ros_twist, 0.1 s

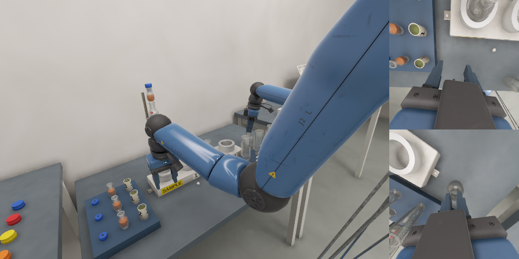R 651 -278 105, 13 11 -98, 64 -77 0, 16. L 555 298 121, 17 -3 -98, -17 -98 0, 53. Camera 41 509 533, 76 -53 -39, -60 -80 -9

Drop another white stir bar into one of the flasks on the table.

right_twist: {linear: {x: 0.000, y: 0.000, z: 0.000}, angular: {x: 0.00, y: 0.00, z: 0.00}}
right_gripper: {position: 0.053}
left_twist: {linear: {x: 0.000, y: 0.000, z: 0.000}, angular: {x: 0.00, y: 0.00, z: 0.00}}
left_gripper: {position: 0.053}
